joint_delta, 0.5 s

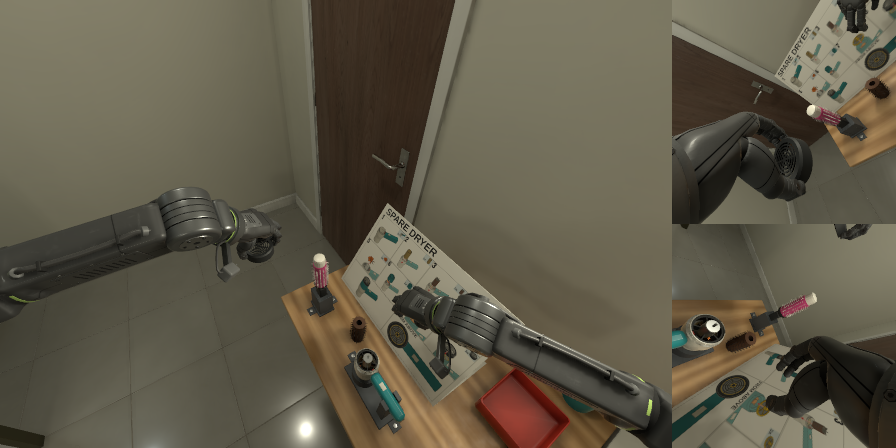R joints 22 54 -51 131 24 -63 12, 422 -162 203, 24 -22 -95, 67 74 0, 33, tips 12 17 104, 20 62 106, 5 62 105, -9 33 56, -18 33 50. L joints 71 57 -74 125 52 -66 18, 501 160 342, 24 23 -94, -69 73 0, 52, tips 11 -7 104, 20 -71 105, 5 -72 106, -8 -36 47, -18 -35 42. Torso joints 885. Base. Camera 136 0 760, 72 1 -69, 1 -100 0

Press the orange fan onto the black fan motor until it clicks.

R548585603525596416575501t500500500r500500500l500500500 L500500500500500500500485t502480498i499509499m500511498r500500500l500500500 B500500500
